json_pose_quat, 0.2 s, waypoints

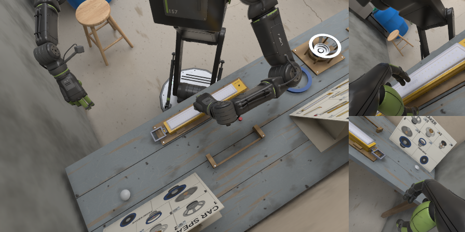R 461 -333 156, -1 0 -100, 71 70 0, 42, tips 15 18 124, 23 75 125, 6 75 125, -10 41 66, -21 39 60. L 366 148 80, 0 1 -100, 70 72 0, 54, tips 15 -12 124, 24 -81 126, 6 -81 125, -10 -40 66, -21 -40 59. Base. Camera 743 180 951, -34 -17 -93, -25 96 -8
{"right": {"position": [0.461, -0.333, 0.156], "rotation": [0.003, -0.385, -0.923, -0.001], "gripper": 0.042, "thumb": [0.015, 0.018, 0.124], "index": [0.023, 0.075, 0.125], "middle": [0.006, 0.075, 0.125], "ring": [-0.010, 0.041, 0.066], "little": [-0.021, 0.039, 0.060]}, "left": {"position": [0.366, 0.148, 0.080], "rotation": [0.002, -0.375, -0.927, -0.003], "gripper": 0.054, "thumb": [0.015, -0.012, 0.124], "index": [0.024, -0.081, 0.126], "middle": [0.006, -0.081, 0.125], "ring": [-0.010, -0.040, 0.066], "little": [-0.021, -0.040, 0.059]}, "base": [0.000, 0.000, 0.000]}

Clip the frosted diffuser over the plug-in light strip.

{"left": {"position": [0.367, 0.149, 0.076], "rotation": [0.001, -0.375, -0.927, -0.004], "thumb": [0.015, -0.011, 0.125], "index": [0.024, -0.082, 0.126], "middle": [0.006, -0.082, 0.125]}}
